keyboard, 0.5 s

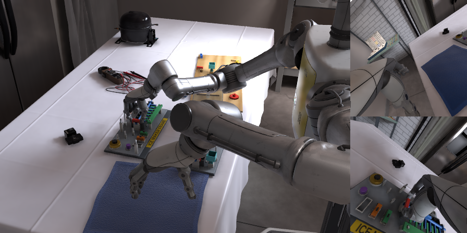R -153 816 1246, 0 100 1, -94 0 33, 13, tips 15 30 134, 17 71 135, 7 49 68, -12 47 60. L -28 619 659, 0 100 0, 99 0 -15, 104, tips 9 10 133, 25 -112 135, 6 -113 135, -11 -113 131. Base. Camera 875, 0 54 84, 100 1 0

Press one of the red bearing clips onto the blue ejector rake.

R> d1 f8 x13 thumb 2 7 -5 index 2 -7 -5
